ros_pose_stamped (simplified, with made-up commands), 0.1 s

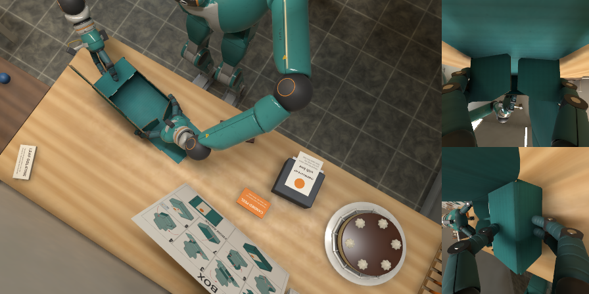R 458 -92 65, 36 63 -69, -9 -71 -69, 55, tips 0 -35 145, 12 35 146, -12 39 146. L 485 98 40, -10 -84 -54, 99 -14 3, 126, tips 0 78 143, 12 -77 145, -12 -78 144. Base. Camera 636 465 1105, -17 -13 -98, -57 82 -1
right_pose: {position: {x: 0.4583, y: -0.0922, z: 0.0655}, orientation: {x: -0.913, y: 0.111, z: -0.153, w: 0.362}}
right_gripper: {position: 0.0554}
right_thumb: {thumb_x: 0.0000, thumb_y: -0.0354, thumb_z: 0.1447}
right_index: {index_x: 0.0115, index_y: 0.0352, index_z: 0.1464}
right_middle: {middle_x: -0.0115, middle_y: 0.0390, middle_z: 0.1460}
left_pose: {position: {x: 0.4847, y: 0.0982, z: 0.0396}, orientation: {x: 0.669, y: 0.568, z: -0.354, w: 0.325}}
left_gripper: {position: 0.1261}
left_thumb: {thumb_x: 0.0000, thumb_y: 0.0782, thumb_z: 0.1434}
left_index: {index_x: 0.0115, index_y: -0.0772, index_z: 0.1446}
left_middle: {middle_x: -0.0115, middle_y: -0.0778, middle_z: 0.1439}
base: {forward: 0.0000, left: 0.0000, turn_left: 0.000}

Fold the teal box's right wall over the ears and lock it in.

right_pose: {position: {x: 0.4588, y: -0.0907, z: 0.0616}, orientation: {x: -0.915, y: 0.112, z: -0.154, w: 0.357}}
right_gripper: {position: 0.0618}
right_thumb: {thumb_x: 0.0000, thumb_y: -0.0409, thumb_z: 0.1457}
right_index: {index_x: 0.0115, index_y: 0.0386, index_z: 0.1469}
right_middle: {middle_x: -0.0115, middle_y: 0.0379, middle_z: 0.1467}
left_pose: {position: {x: 0.4835, y: 0.0940, z: 0.0388}, orientation: {x: 0.670, y: 0.567, z: -0.356, w: 0.322}}
left_gripper: {position: 0.1248}
left_thumb: {thumb_x: 0.0000, thumb_y: 0.0756, thumb_z: 0.1444}
left_index: {index_x: 0.0115, index_y: -0.0746, index_z: 0.1456}
left_middle: {middle_x: -0.0115, middle_y: -0.0763, middle_z: 0.1449}
